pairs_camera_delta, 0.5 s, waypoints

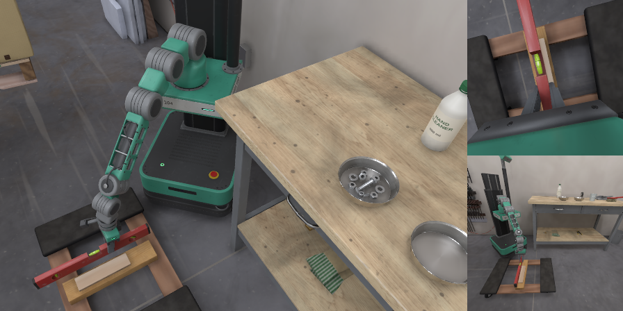R -487 358 1490, -18 73 66, -54 -64 55, 22. Camera 1669, 4 -67 -74

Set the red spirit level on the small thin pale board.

position x=-2 y=+40 z=+43 rotation rx=-0.3 ry=-0.3 rz=+0.3 grip=-21
